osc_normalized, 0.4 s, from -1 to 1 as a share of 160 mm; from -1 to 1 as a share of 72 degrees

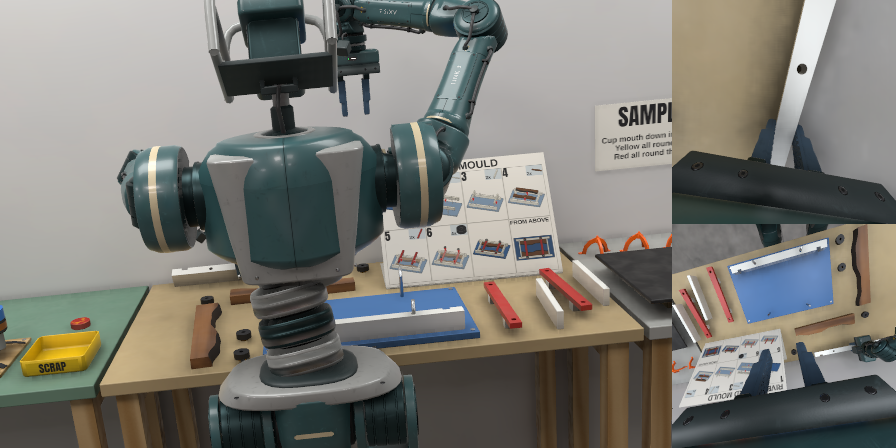R 390 -142 1344, 0 0 -100, 0 100 0, 35. L 662 170 935, 40 0 -91, 91 0 40, 24. Base. Camera -1257 -45 1550, 96 -2 -26, -4 -99 -9

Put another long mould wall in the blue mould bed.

[-0.003, -0.039, -0.029, 0.000, 0.005, -0.035, 0.44, 0.002, 0.001, 0.050, 0.000, 0.000, 0.000, 0.99, 0.000, 0.000, 0.000]
